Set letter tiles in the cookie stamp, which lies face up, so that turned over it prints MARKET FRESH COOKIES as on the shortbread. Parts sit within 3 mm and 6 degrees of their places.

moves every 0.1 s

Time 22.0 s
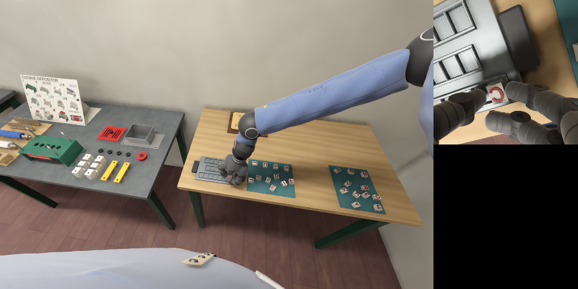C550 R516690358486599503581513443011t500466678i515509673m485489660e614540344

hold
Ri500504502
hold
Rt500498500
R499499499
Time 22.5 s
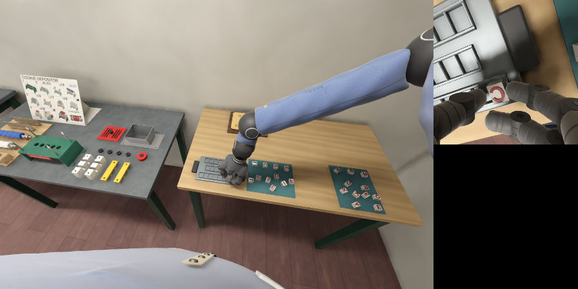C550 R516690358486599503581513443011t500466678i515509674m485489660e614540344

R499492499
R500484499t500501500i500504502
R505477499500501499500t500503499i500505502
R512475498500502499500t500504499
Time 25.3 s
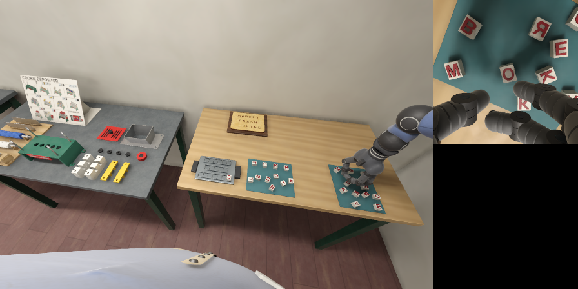C550 R655683353500600499522499402012t500470677i515518678m485489660e687543265

R507508499500501499500
hold
hold
R498498500
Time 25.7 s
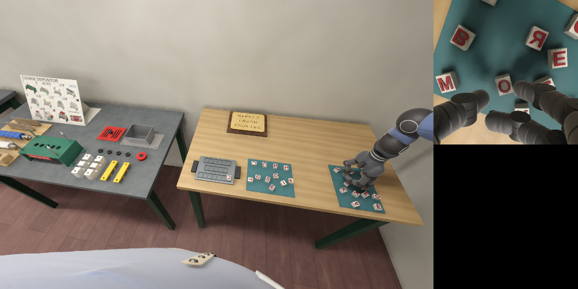C550 R657685353500600499521499402012t500470677i515518678m485489660e686545265

hold
hold
R500505498500501500500
R500512496500502500500
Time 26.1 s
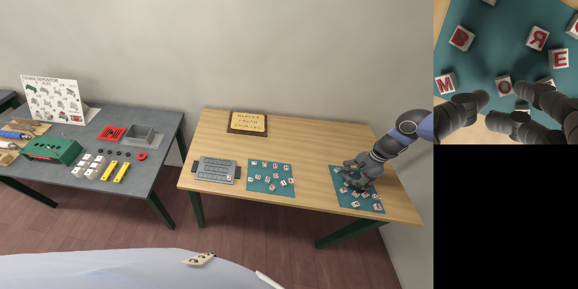C550 R658687353500600499520499402012t500470677i515518678m485489660e687545265

R500514497
R499512499
R498508499
R498505499
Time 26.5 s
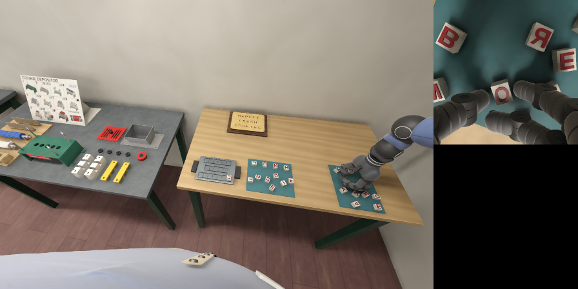C550 R658692352500600499519499402012t500470677i515518678m485489660e686548266

R499501499e501508498
hold
R499499499
Rt500501500
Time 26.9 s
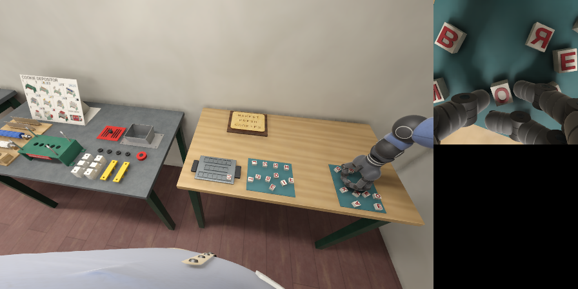C550 R658691352500600499519499402011t500470677i515518678m485489660e687549265

Ri500497500
Rt500503501
Rt500502501i500497499
Rt500502501i500496499
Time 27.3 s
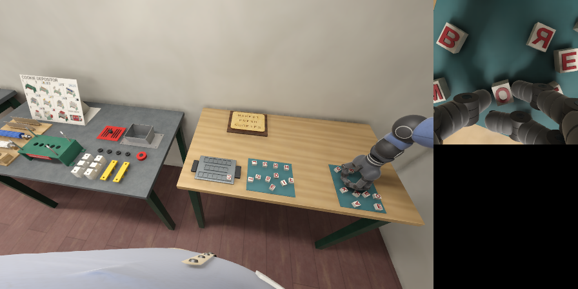C550 R658691352500600499519499402008t500471678i515515677m485489660e687549265

Rt500504500
Rt500505499i500497499
Rt500506498i500497499
Rt500506498i500497499
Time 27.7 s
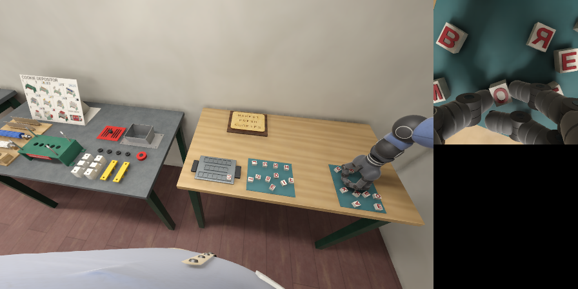C550 R658691352500600499519499402004t500475677i515512677m485489660e687549265

Rt500506499
Rt500505499i500497500
hold
hold
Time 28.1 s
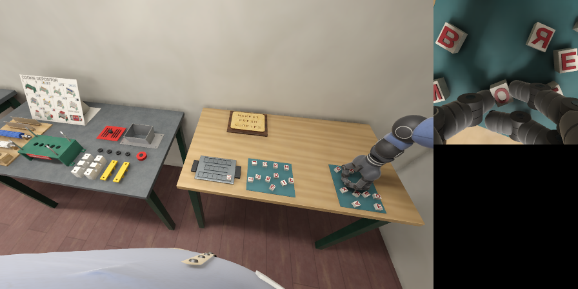C550 R658691352500600499519499402002t500476677i515512677m485489660e687549265

R499492499i500496499
R498484499i500495498
R492476500500499500500i500495498
R484473500500498500500
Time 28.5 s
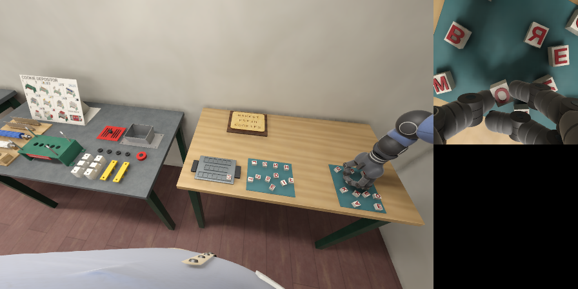C550 R656685352500600499520499402002t500477677i515512677m485489660e687547264

R472474502500496499500
R461479502500495499500e494490515
R448487503499493500500e491492524
R440493503499492500500
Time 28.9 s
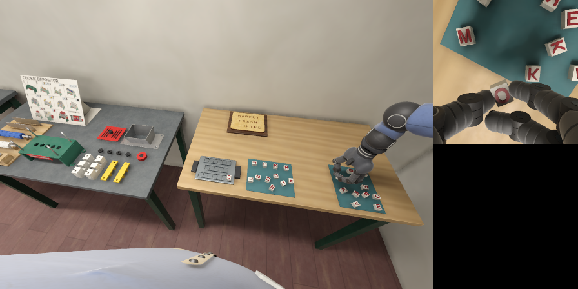C550 R642679353501600499526499404002t500477677i515512677m485489660e685543269

R436497503499491500500
R436499502500491500500
R436498503500491501500e480502538
R436498502499491500500e477500542
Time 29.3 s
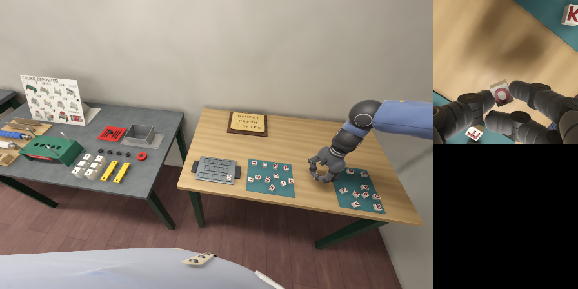C550 R613679355501600499540498408002t500477677i515512677m485489660e678544284

R435498503499491500500e474502543
R435499503500491500500e472504542
R436499502500491501500e470504541
R436497503500491501500
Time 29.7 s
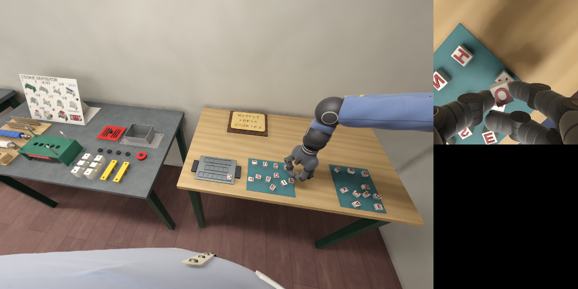C550 R586678356502600499552498414002t500477677i515512677m485489660e666543303

R436499503500491500500
R436500502500491500500
R436499503500491500500e458506541
R435498503500491500500e456503540
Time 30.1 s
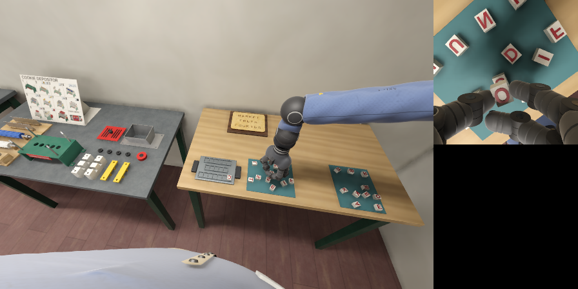C550 R560678358502600499562497422002t500477677i515512677m485489660e649545321

R435498503499491500500e453503539
R436498503499491501500
R436500503500491501500
R436500502500491500500
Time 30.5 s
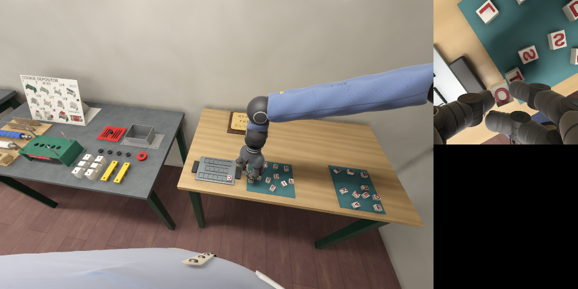C550 R534679359502600498572497431002t500477677i515512677m485489660e629548337

R436501502500491500500
R437504503500491500500e445506527
R445508502501492500500
R456510502501494500500
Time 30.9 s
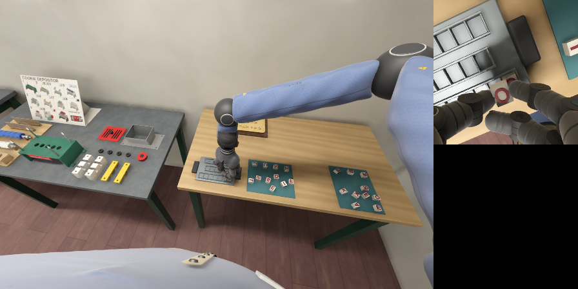C550 R510682360503600498580496440002t500477677i515512677m485489660e606551348

R470512500500496501500
R482510500
R492506500501499500500
hold
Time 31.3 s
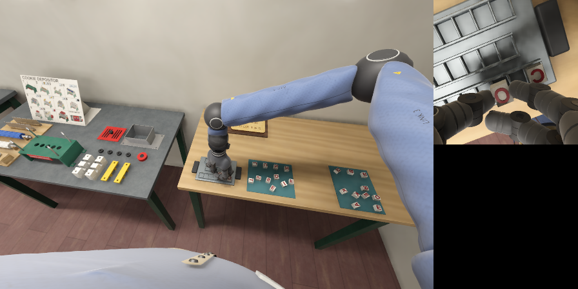C550 R504686360503600499582496443002t500477677i515512677m485489660e597555351

hold
hold
R498503499500500499500
R498507498499500498500
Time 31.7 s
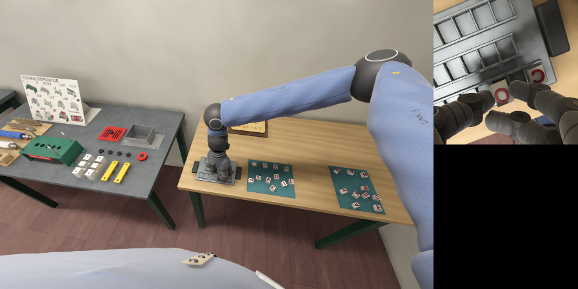C550 R503687360504600498582496443002t500477677i515512677m485489660e597555351

R498508498
R499506500500500499500
R499504500
R499502499
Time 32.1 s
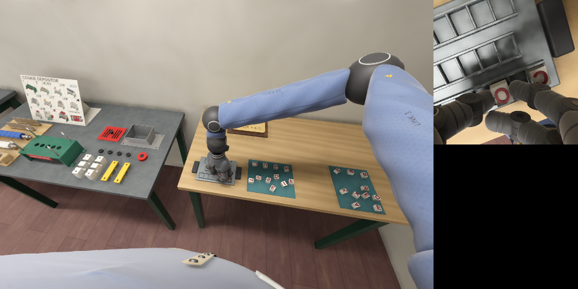C550 R504690360505600498582495443002t500477677i515512677m485489660e595557352

R499502499
R499503499
hold
hold
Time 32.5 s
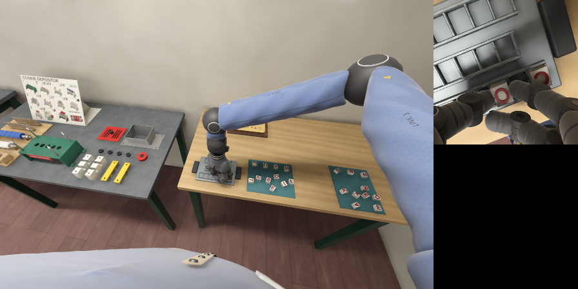C550 R504691360505600498582495443002t500477677i515512677m485489660e595558352

hold
Rt500498499i500502500
hold
Rt500498499
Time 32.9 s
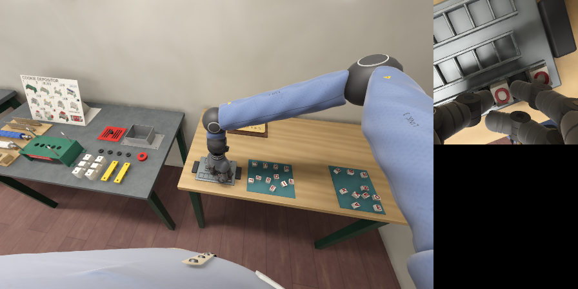C550 R504691360505600498582495443005t500475676i515514678m485489660e595558352

Rt500497500i500502500
Rt500495501
Rt500495501i500502500
Rt500497500i500503500
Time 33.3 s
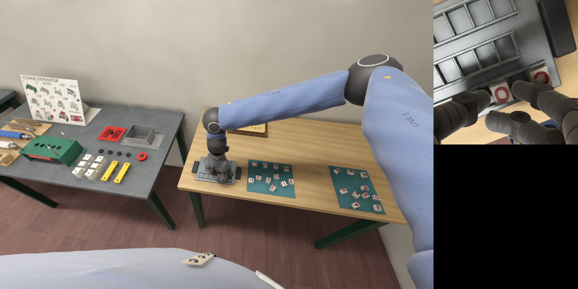C550 R504691360505600498582495443010t500471676i515516678m485489660e595558352

Rt500498500
hold
hold
R499492500t500499501
R499484500500501499500
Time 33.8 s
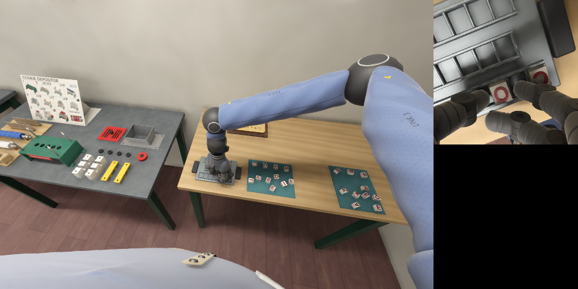C550 R504690360505600498582495443012t500469677i515518678m485489660e595558352

R503480500500504499500
R507482499500509500500t500501500e511487497
R515485500500516501500e517479496
R522488500500523501500
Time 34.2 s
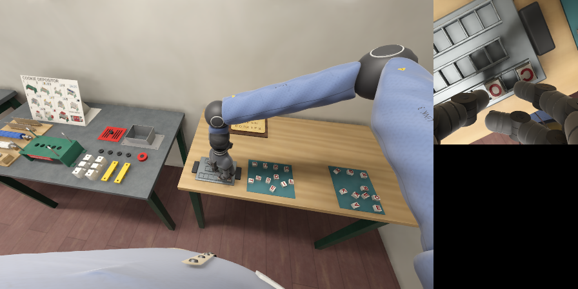C550 R507683360505600498574495433012t500469677i515518678m485489660e599551351

R530492501501530500500
R535496501501535500500e539500485
R537498501501538501500e543501482
R537498502501539501500
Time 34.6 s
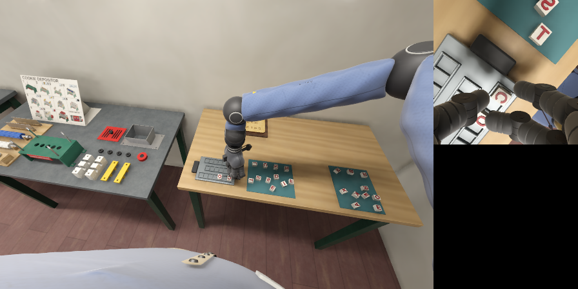C550 R519681361503600497541496409012t500470677i515518678m485489660e614549345

R537499501501539500500
R537500500501538500500
R536501501501538500500
R536503502501537500500
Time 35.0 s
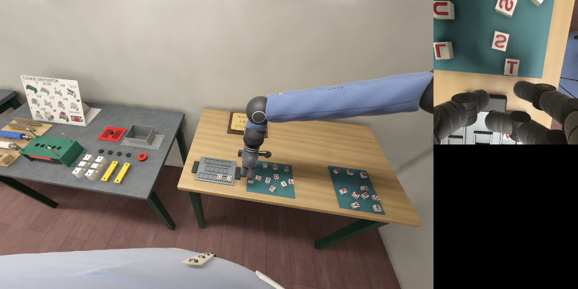C550 R537682362500600498479498402012t500470677i515518678m485489660e631554335

R531507501501532499500e529510480
R525508500501526499500e522508484
R516508500501518499500
R509507500500511499500
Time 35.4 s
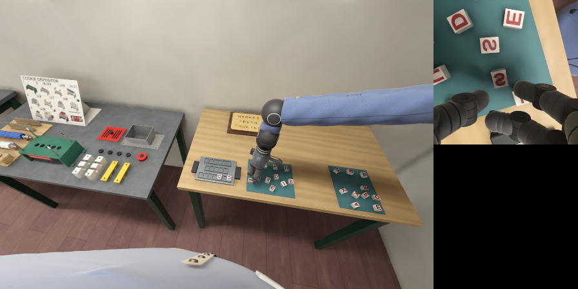C550 R548685362499600499443499418012t500470677i515518678m485489660e640557329

R503504500500505500500
hold
hold
hold
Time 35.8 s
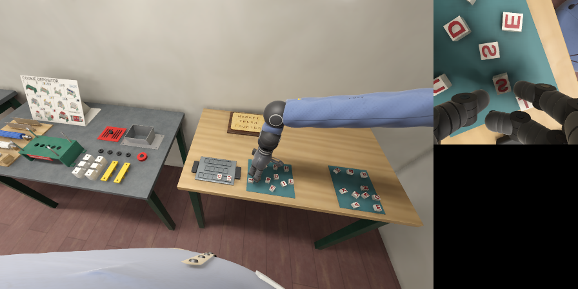C550 R549686362499600499439499420012t500470677i515518678m485489660e642559328

R499506499
R499513498
R499515498
R499512499
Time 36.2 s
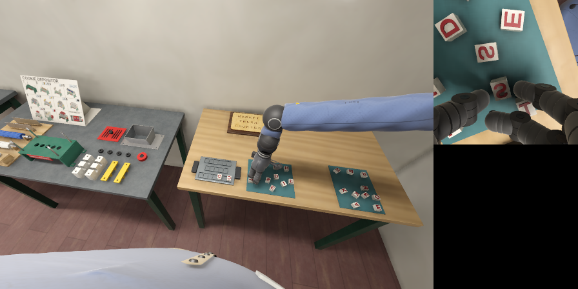C550 R549690362499600499440499420012t500470677i515518678m485489660e641562328

R499509500
R499506499
R499502499
hold
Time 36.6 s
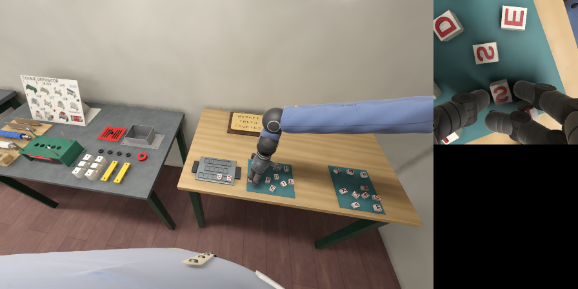C550 R549693362499600499440499420012t500470677i515518678m485489660e641564328

hold
Rt500504500i500497500
Rt500503500
Rt500503500
Rt500504500i500497499
Ri500496499
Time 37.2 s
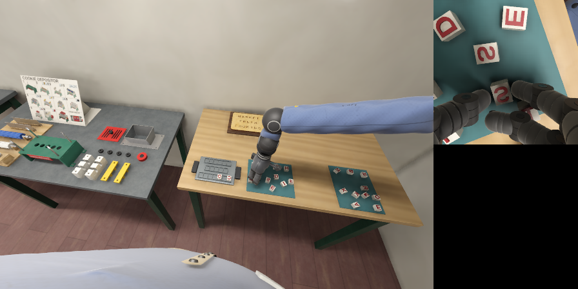C550 R549693362499600500440499420009t500471677i515515677m485489660e641564328

Rt500505499
Rt500506499i500497500
Rt500506498i500497499
Rt500506498i500497499
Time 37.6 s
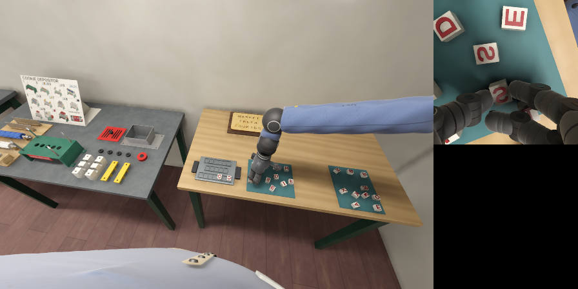C550 R549693362499600500440499420003t500475677i515512677m485489660e641564328

Ri500496499
Ri500496498
hold
R499498500t500503500
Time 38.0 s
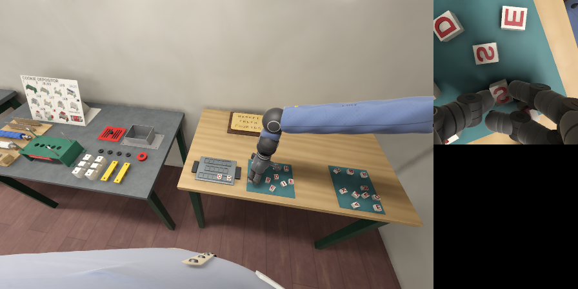C550 R549693362499600499440499420002t500476676i515512677m485489660e641564328

R499492500
R498485500i500496499
R493478500500504499500i500497499
R486475500500508499500e492487507
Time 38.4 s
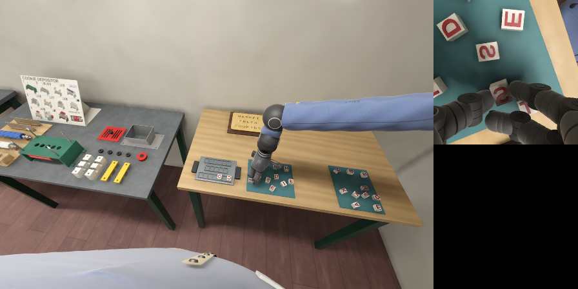C550 R549688362499600499438499422002t500476677i515512677m485489660e641561328

R474476502500515500500e482484514
R464480503499522500500e472477521
R453487504499529500500e463489525
R445492506499533500500e461505524
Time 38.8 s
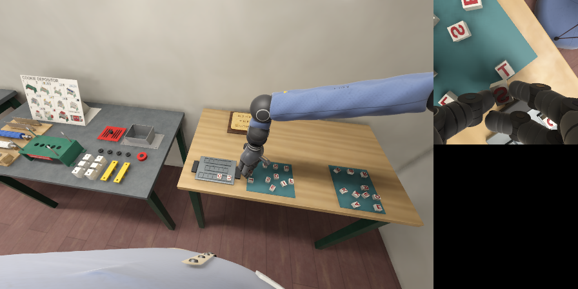C550 R535680364499600499418499443002t500476677i515512677m485489660e630553336

R441497505499535501500e455505525
R442500504500536501500e452498525
R442498505500537501500e455503521
R442500504500537501500e458517517
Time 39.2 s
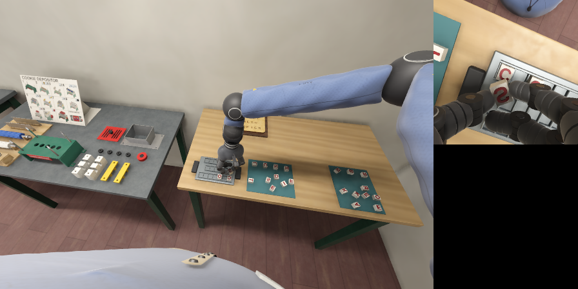C550 R511680366498600498400497491002t500476677i515512677m485489660e610554346

R442501505500537501500e453510517
R443505505500535501500e449501517
R450508504501531501500e458508512
R459509503501525501500e469518507
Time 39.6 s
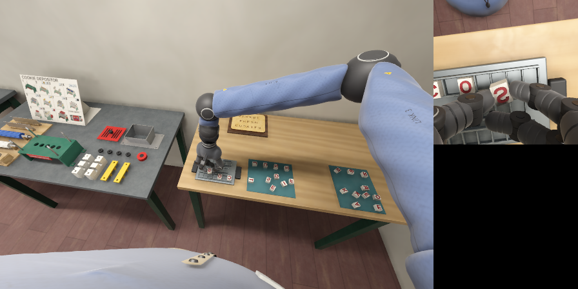C550 R491681368496600499406497535002t500476677i515512677m485489660e590557353

R473509502501517501500e478516504
R484510501501510500500e486515502
R493505500501505500500e496510500
Re502506499
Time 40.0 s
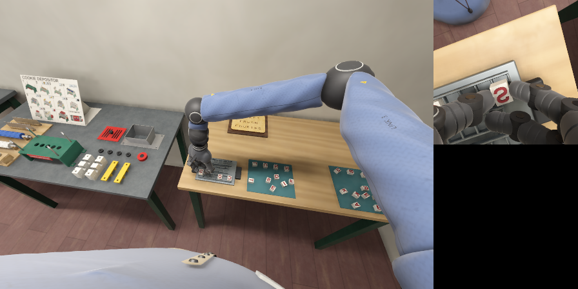C550 R481686369496600501417496556002t500476677i515512677m485489660e584564354

hold
hold
R498503500500500498500
R497507500499500496500
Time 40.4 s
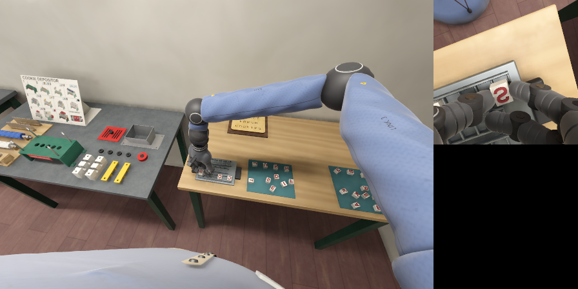C550 R481687369497600501417497556002t500476677i515512677m485489660e583564354

R497508500
R498506500
R500504500
R500503499
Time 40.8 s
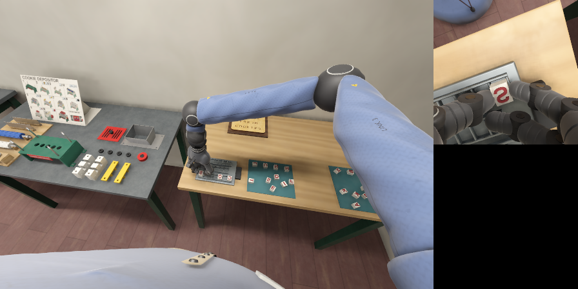C550 R481690369499600500417499556002t500476677i515512677m485489660e580566354

R499502499
R499503498
hold
hold
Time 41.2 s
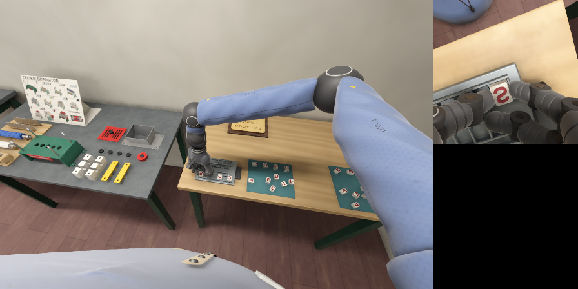C550 R480691369499600500417499556002t500476677i515512677m485489660e580567354

hold
hold
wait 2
Rt500498499i500502500
hold
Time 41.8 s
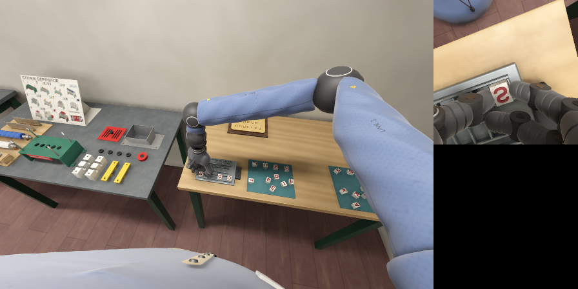C550 R481691369499600500417499556003t500476677i515513677m485489660e580567354

Rt500498499i500502500
Rt500497500i500502500
Rt500495501i500502500
Ri500503501
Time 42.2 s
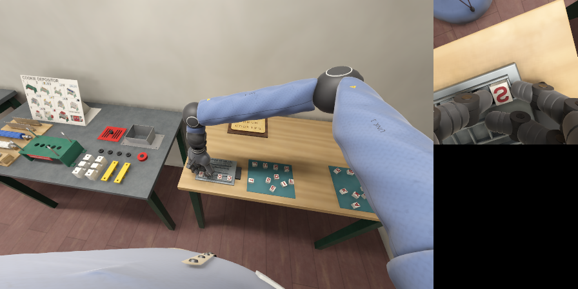C550 R481691369499600500417499556008t500472676i515515677m485489660e580567354

Ri500503501
hold
hold
R499492500e499493501
R500483499
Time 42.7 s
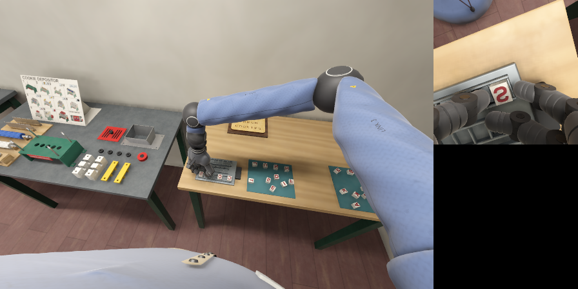C550 R480690369499600500417499556011t500470677i515518678m485489660e580566354

R506476499e506476501
R514475498500499500500e511464500
R526477496500497500500
R538482494500496500500
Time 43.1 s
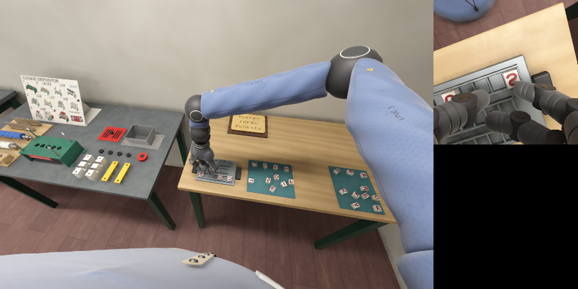C550 R486682368499600501416499554012t500470677i515518678m485489660e585554354

R551489492499495500500
R560493491499495500500e554485483
R563497491500494500500e557485480
R562498490500494500500e557488477
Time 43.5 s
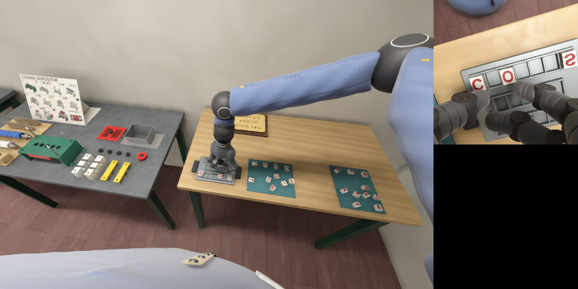C550 R510677365499600501412499548012t500470677i515518678m485489660e606546348

R560497491499494500500e557496474
R558500491499494499500e554503473
R558500492499494499500
R560499491500494499500
